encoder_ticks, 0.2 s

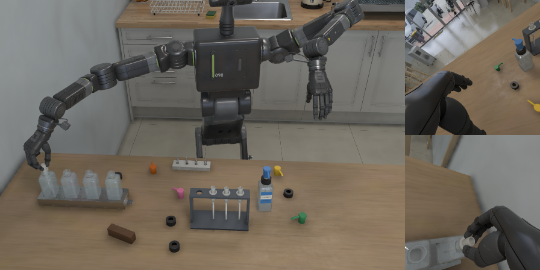R joints 67 74 -58 50 66 -58 23, 465 -746 1041, 1 1 -100, 70 -71 0, 9, tips 16 32 124, 24 57 126, 7 55 125, -10 43 56, -22 42 51. L joints -16 124 28 125 90 -55 58, 407 275 1187, 0 0 -100, -100 0 0, 96, tips 15 12 123, 21 -106 124, 4 -106 125, -13 -107 122, -28 -104 102. Torso joints 373. Base. Camera 1713 -220 2014, -82 5 -57, 7 100 -2
2812,2885,1391,2613,2796,1383,2312,9,16,32,124,24,57,126,7,55,125,-10,43,56,-22,42,51,1871,3454,2366,3475,3074,1423,2708,96,15,12,123,21,-106,124,4,-106,125,-13,-107,122,-28,-104,102,373,0,0,2048

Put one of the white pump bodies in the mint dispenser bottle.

2809,2884,1391,2612,2797,1386,2312,0,17,42,122,23,51,124,6,52,124,-10,43,56,-22,42,51,1870,3455,2367,3475,3074,1423,2709,96,15,12,123,21,-106,124,4,-106,125,-13,-107,122,-28,-104,102,373,0,0,2048
